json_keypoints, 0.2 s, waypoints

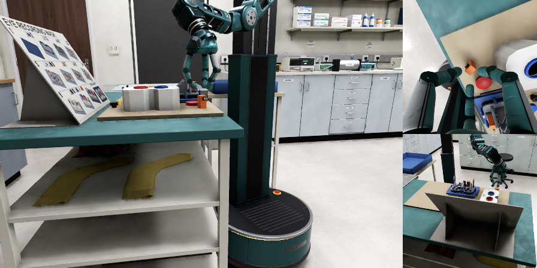R 250 -493 949, 0 0 -100, -94 -35 0, 38, tips 0 -27 152, 24 14 152, -24 14 153. Base. Camera 1011 -905 1014, -85 45 -26, 47 88 -1
{"arm": {"points": [249.8, -493.0, 1069.3, 276.9, -483.0, 949.3, 222.9, -503.4, 949.3], "thumb": [0.0, -27.0, 152.5], "index": [23.6, 13.6, 152.2], "middle": [-23.6, 13.7, 152.6]}, "base": [0.0, 0.0, 0.000]}

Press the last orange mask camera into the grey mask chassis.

{"arm": {"points": [249.8, -493.2, 1067.2, 277.1, -483.1, 947.2, 222.8, -503.5, 947.2], "thumb": [0.0, -27.1, 152.5], "index": [23.5, 13.8, 152.1], "middle": [-24.3, 13.7, 152.3]}, "base": [0.1, 0.0, 0.000]}
